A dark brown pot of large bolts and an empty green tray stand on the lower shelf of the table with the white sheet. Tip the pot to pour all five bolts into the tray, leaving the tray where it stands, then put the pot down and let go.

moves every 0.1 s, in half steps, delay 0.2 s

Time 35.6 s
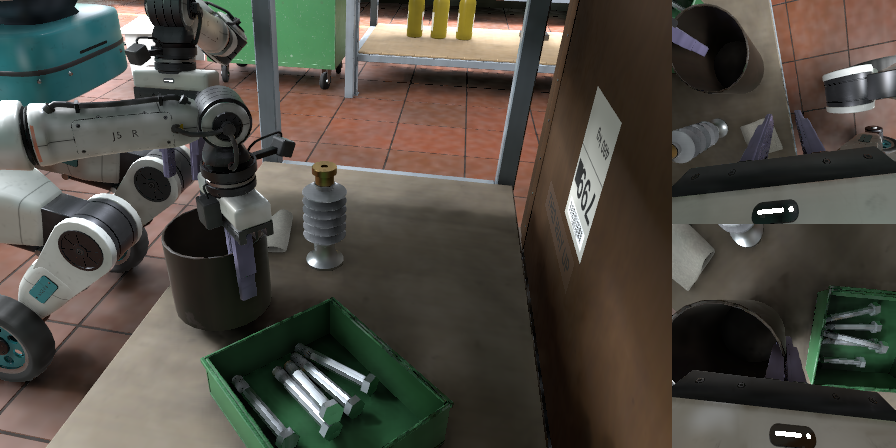C532 R468631402502600502555500416002e394557379 L435608455498598483403502523040e440570537

R500516500
R497508501
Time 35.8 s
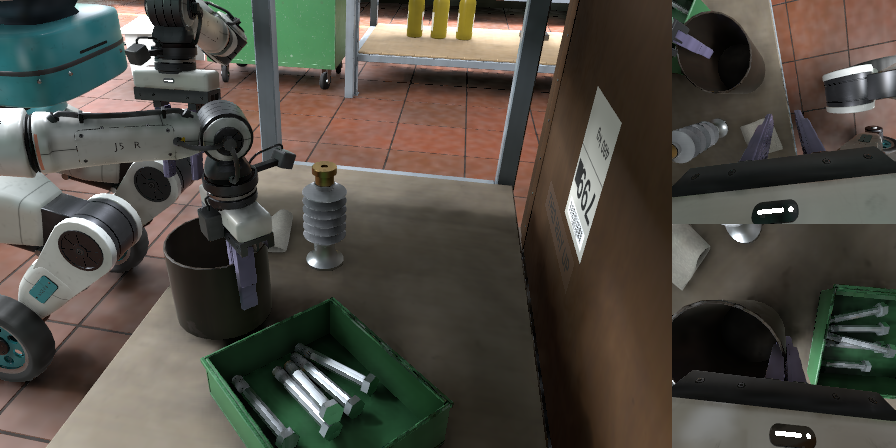C532 R468633402502600501555500416002e394558379 L435608455498598482403502523040e440570537

hold
hold
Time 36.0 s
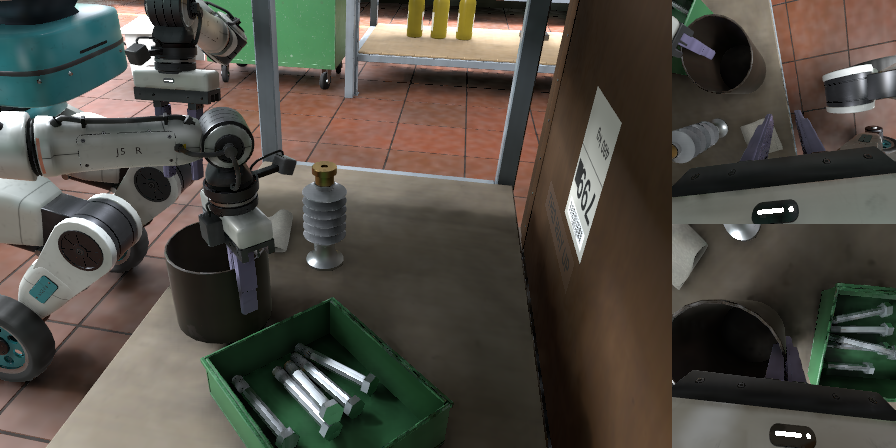C532 R468635402502600502555501416002e394559379 L435608455498598482403502523040e440570537

hold
R500504500499500502528
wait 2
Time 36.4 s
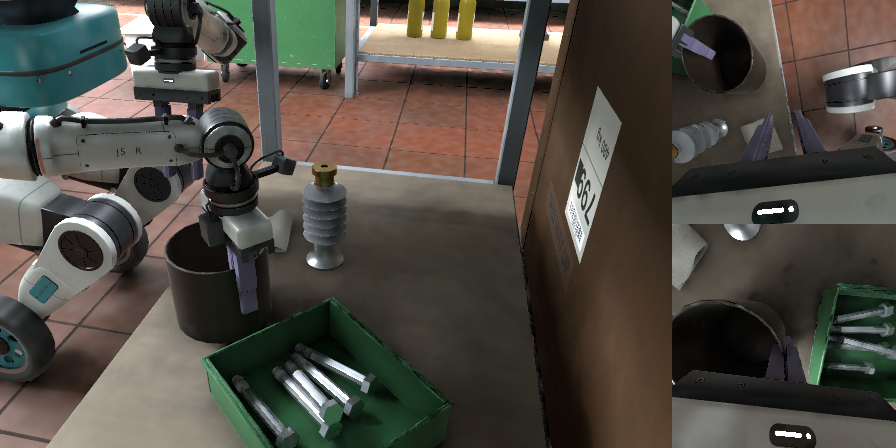C532 R468635402502600502555501416002e394559380 L435608455498598482403502523040e440570537

hold
R500500500
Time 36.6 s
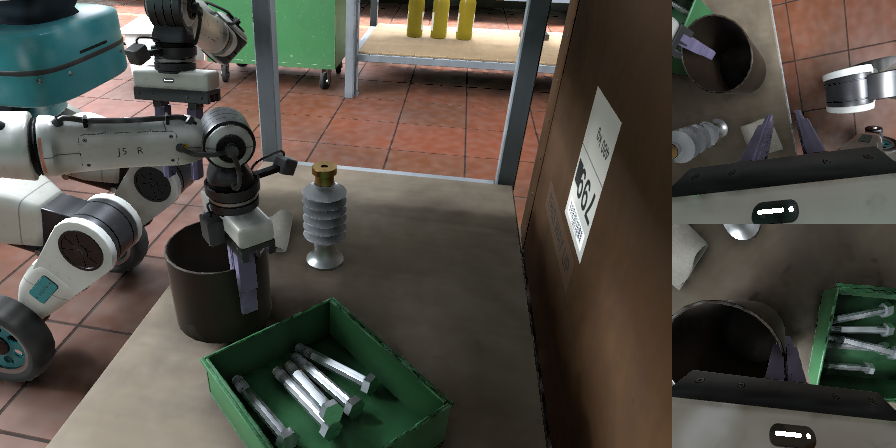C532 R468635402501600502555501416002e395559380 L435608455498598482403502523040e440570537

hold
R500490500500500500514
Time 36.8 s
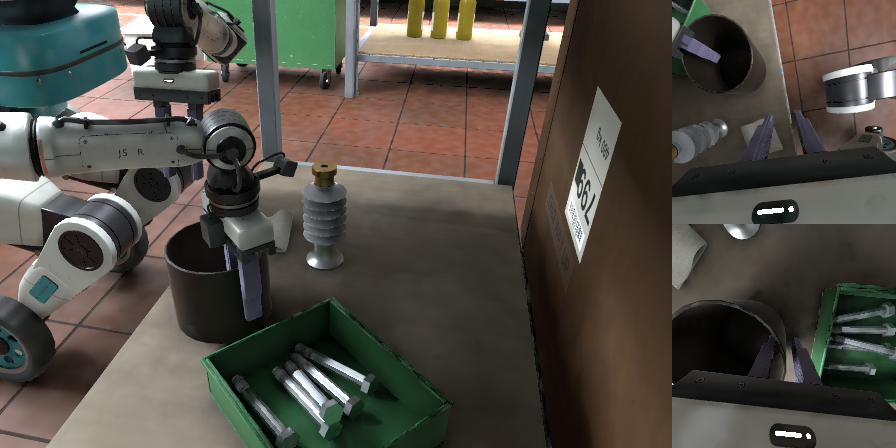C532 R468635402501600502555501416030e395559380 L435608455498598482403502523040e440570537

R500476500
R501458498500500500509
